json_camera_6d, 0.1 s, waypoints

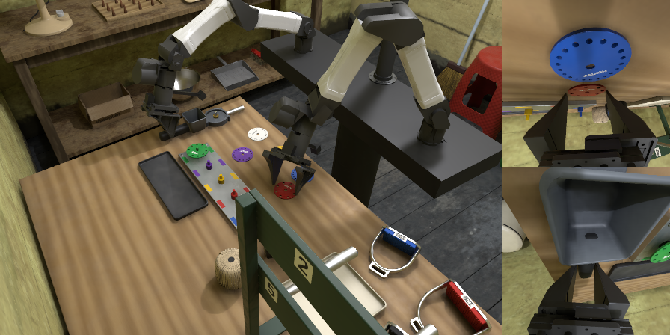R -255 -112 1302, -23 92 33, 50 40 -77, 31. L 94 51 1123, -37 92 9, 82 37 -44, 68. Camera 823, -3 -73 -68
{"right": {"position": [-0.255, -0.112, 1.302], "rotation": [0.838, 0.010, 0.545, 0.496, 0.402, -0.770], "gripper": 0.031}, "left": {"position": [0.094, 0.051, 1.123], "rotation": [0.434, 0.093, 0.896, 0.820, 0.373, -0.435], "gripper": 0.068}}

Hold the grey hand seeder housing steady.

{"right": {"position": [-0.255, -0.112, 1.302], "rotation": [0.841, 0.014, 0.541, 0.490, 0.403, -0.773], "gripper": 0.029}, "left": {"position": [0.093, 0.051, 1.123], "rotation": [0.428, 0.093, 0.899, 0.820, 0.378, -0.430], "gripper": 0.054}}
